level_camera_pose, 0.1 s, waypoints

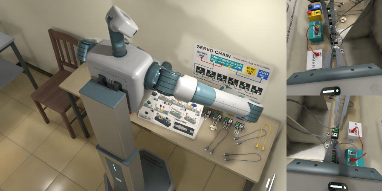R 280 1455 1161, -49 81 31, 53 -1 85, 14. L 183 1444 1226, 50 80 -33, -54 0 -84, 14. Base. Camera 1528, -6 75 66, 100 8 0
R570864540451581531553499585014 L546861556550580467446500416014 B500500500

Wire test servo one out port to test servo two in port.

R570864540451582531553500585000 L546862556551580468446500416000 B500499500
